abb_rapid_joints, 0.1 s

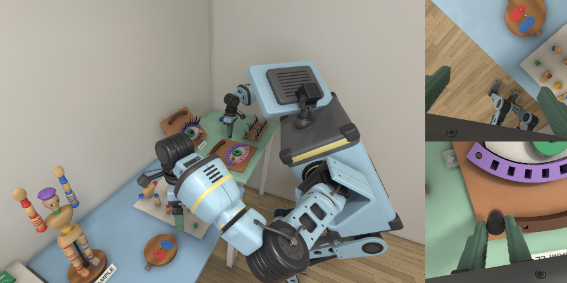R joints -20 121 53 109 104 -79 -125, 501 -343 834, 1 -1 -100, 21 98 -1, 23. L joints 150 64 -86 91 -79 114 -130, 501 427 998, 1 0 -100, 34 -94 0, 110. Torso joints 264. Base. Camera 299 818 1492, 22 -82 -53, -97 -26 -1
T_ROB_R: MoveAbsJ [-19.6,121.1,53.1,108.6,103.6,-78.8,-125.3], vmax, fine, tool0;
T_ROB_R: g_MoveTo 22.6;
T_ROB_L: MoveAbsJ [149.6,64.2,-86.2,91.2,-78.8,114.3,-130.5], vmax, fine, tool0;
T_ROB_L: g_MoveTo 110.0;
Set_torso [263.7];
Set_base [0.0,0.0,0.0];

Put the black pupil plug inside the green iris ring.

T_ROB_R: MoveAbsJ [-18.5,124.3,53.6,117.6,104.4,-76.4,-114.1], vmax, fine, tool0;
T_ROB_R: g_MoveTo 0.0;
T_ROB_L: MoveAbsJ [149.6,64.2,-86.1,91.2,-78.8,114.3,-130.5], vmax, fine, tool0;
Set_base [0.1,-0.2,0.0];
